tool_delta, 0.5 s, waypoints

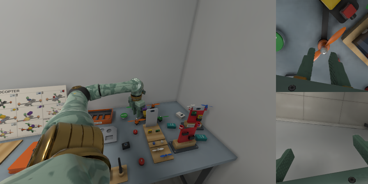R 439 364 -275, 0 100 0, -50 0 86, 110. L -10 409 492, 0 100 0, 66 0 -75, 27. Base. Head 60 26. Camera 501, 0 44 90, 100 0 0

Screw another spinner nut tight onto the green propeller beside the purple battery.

R500500500 L511477475500500402500
